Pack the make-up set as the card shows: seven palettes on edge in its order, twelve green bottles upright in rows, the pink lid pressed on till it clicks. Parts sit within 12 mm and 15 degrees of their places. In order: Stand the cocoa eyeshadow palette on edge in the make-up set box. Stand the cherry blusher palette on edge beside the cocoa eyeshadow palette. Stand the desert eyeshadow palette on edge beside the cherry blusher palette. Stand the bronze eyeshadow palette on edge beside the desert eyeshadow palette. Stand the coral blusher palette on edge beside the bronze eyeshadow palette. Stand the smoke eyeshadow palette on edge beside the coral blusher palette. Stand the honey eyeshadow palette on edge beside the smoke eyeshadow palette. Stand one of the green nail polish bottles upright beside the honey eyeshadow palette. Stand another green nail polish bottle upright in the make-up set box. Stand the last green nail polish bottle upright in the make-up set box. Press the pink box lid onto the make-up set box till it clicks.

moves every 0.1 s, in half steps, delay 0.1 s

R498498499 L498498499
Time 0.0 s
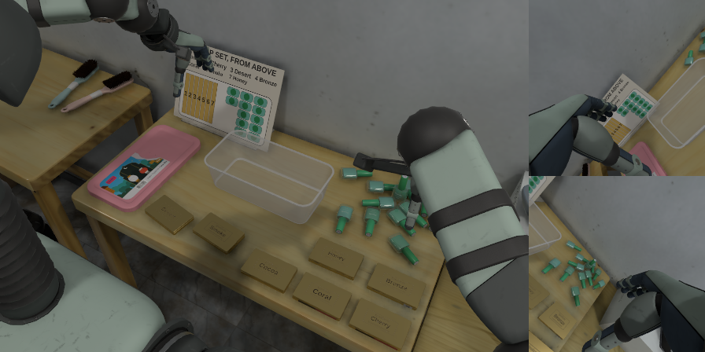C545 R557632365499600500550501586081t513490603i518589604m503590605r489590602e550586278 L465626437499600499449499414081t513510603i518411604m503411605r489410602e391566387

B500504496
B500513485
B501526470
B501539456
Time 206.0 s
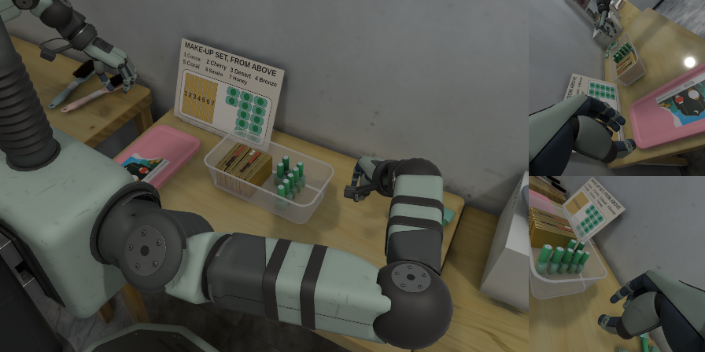C545 R547673409478596516504485599012t513522604i513557606m506537562r492534555e537614313 L414657475500600500401500512023t512478604i518443605m504443606r489443602e331612451

R591504475497562511500
R587506476497562511500
R580514478498562512500
R566530482498564512500
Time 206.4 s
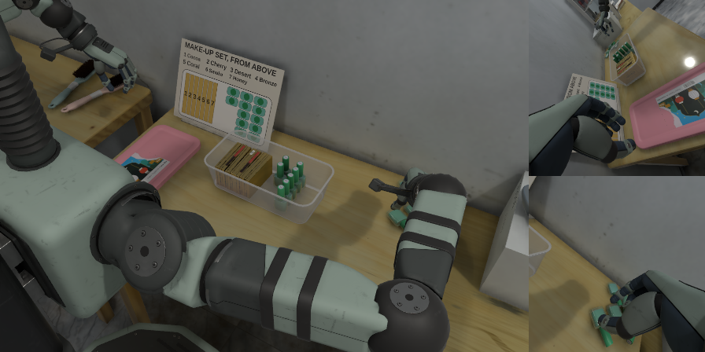C545 R567675404478594524551490586012t513522604i513557606m506537562r492534555e536617309 L414657475500600500401500512023t512478604i518443605m504443606r489443602e331612451

R548542485498564512500e505510510
R523556492498562512500
R506558495498556512500
R498534499500534506500
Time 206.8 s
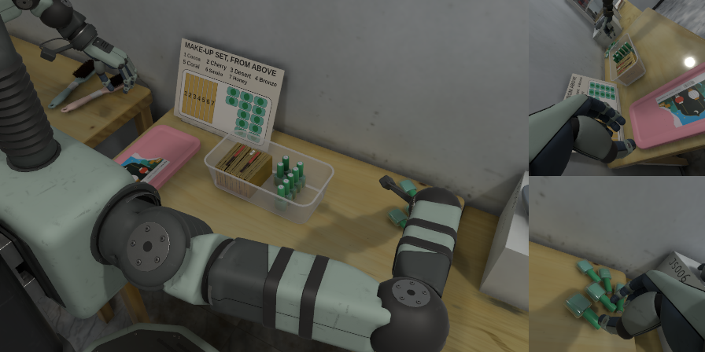C545 R576685402482593532585498553012t513522604i513557606m506537562r492534555e537619311 L414657475500600500401500512023t512478604i518443605m504443606r489443602e331612451

hold
hold
hold
hold
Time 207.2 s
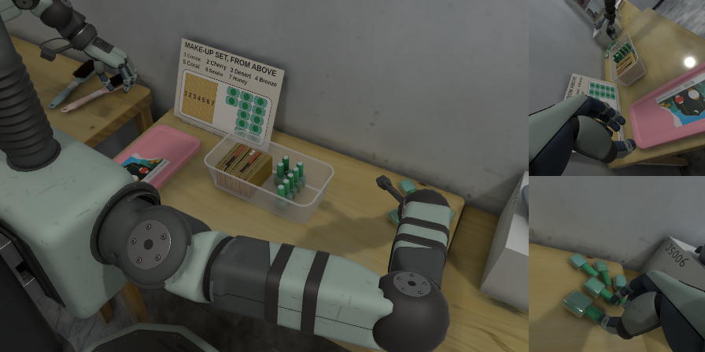C545 R576688402483593534590500545012t513522604i513557606m506537562r492534555e538619312 L414657475500600500401500512023t512478604i518443605m504443606r489443602e331612451

hold
hold
R498496499
hold
R498498499
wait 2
R498508499
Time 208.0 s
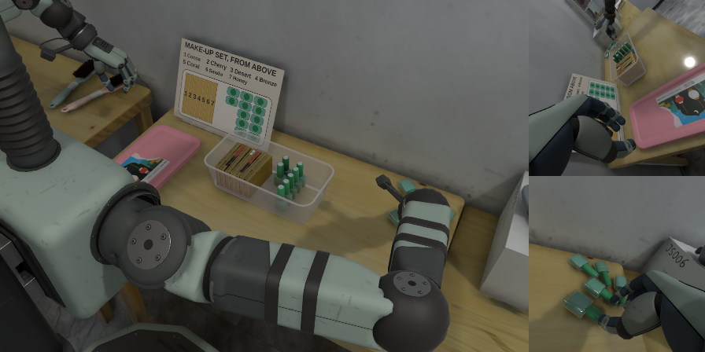C545 R575688402483593534589500545012t513522604i513557606m506537562r492534555e538619312 L414657475500600500401500512023t512478604i518443605m504443606r489443602e331612451

R500522500498500499500
R501528498
R501528498
R501524498
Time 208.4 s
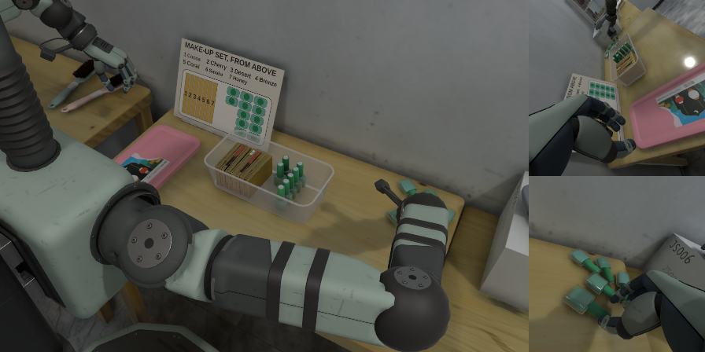C545 R576692402483593533589500545012t513522604i513557606m506537562r492534555e538619314 L414657475500600500401500512023t512478604i518443605m504443606r489443602e331612451

R501522498
R498514499
hold
hold
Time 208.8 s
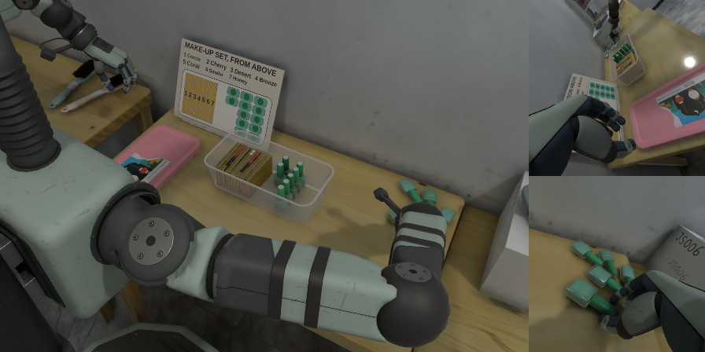C545 R576697402483593533589500545012t513522604i513557606m506537562r492534555e539620316 L414657475500600500401500512023t512478604i518443605m504443606r489443602e331612451

R499498498t500499500i500498499
Rt500503500i500495499
Rt500504500i500494500
Ri500496500
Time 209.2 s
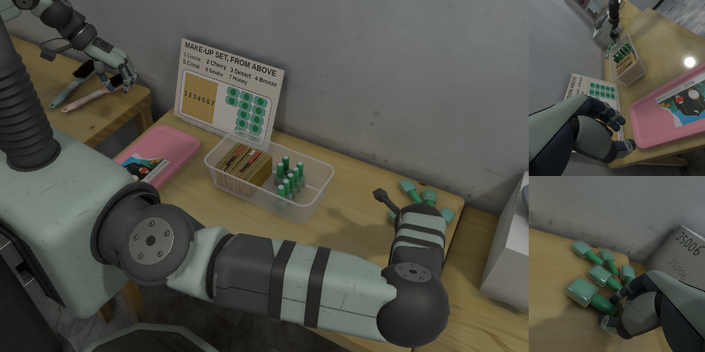C545 R576697402484593533589500545010t513523604i513554605m506537562r492534555e539620316 L414657475500600500401500512023t512478604i518443605m504443606r489443602e331612451

Rt500504500i500496500
Rt500501500i500498500
Rt500499500
Rm500500499r500500499
Rt500502499i500497499
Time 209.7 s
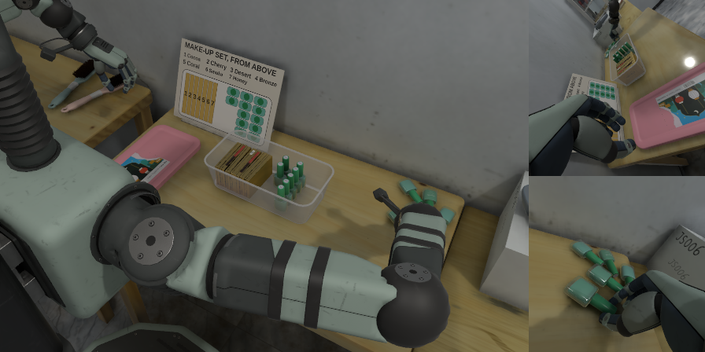C545 R576697402484593533589500545007t513525604i513551606m506537562r492534555e539620316 L414657475500600500401500512023t512478604i518443605m504443606r489443602e331612451

Rt500502500
hold
hold
R498496499
